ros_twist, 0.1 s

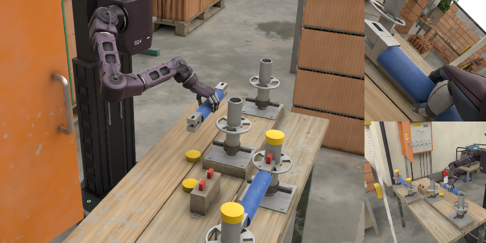R 478 -34 856, 15 7 -99, 93 34 17, 34, tips 13 15 104, 18 63 105, 3 61 106, -10 61 103, -23 62 92. Base. Camera 1423 -1482 1744, -52 70 -48, 80 60 1

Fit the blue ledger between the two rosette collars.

twist: {linear: {x: 0.080, y: 0.178, z: 0.040}, angular: {x: -0.03, y: -0.01, z: -0.05}}
gripper: {position: 0.019}
thumb: {thumb_x: 0.000, thumb_y: 0.000, thumb_z: 0.000}
index: {index_x: 0.000, index_y: 0.000, index_z: 0.000}
middle: {middle_x: 0.000, middle_y: 0.000, middle_z: 0.000}
ring: {ring_x: 0.000, ring_y: 0.000, ring_z: 0.000}
little: {little_x: 0.000, little_y: 0.000, little_z: 0.000}
cmd_vel: {linear: {x: 0.000, y: 0.000}, angular: {z: 0.00}}
